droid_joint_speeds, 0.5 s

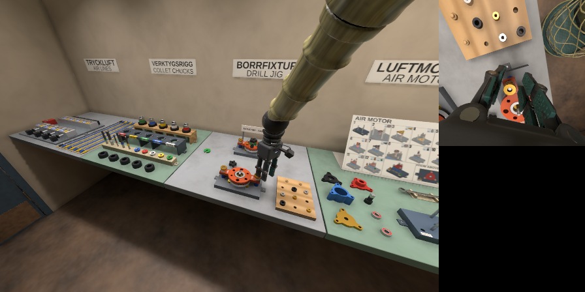R joints 161 -2 -1 120 3 -41 145, 617 -217 116, 0 0 -100, -55 84 0, 37. Torso joints 503. Base. Head -2 31. Camera 140 -4 536, 86 -4 -51, -4 -100 0

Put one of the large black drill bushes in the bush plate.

[0.06, 0.45, 0.17, 0.14, -0.72, -0.01, -1.14, 0.70, 0.000, 0.000, 0.000, 0.000, 0.00, 0.00]
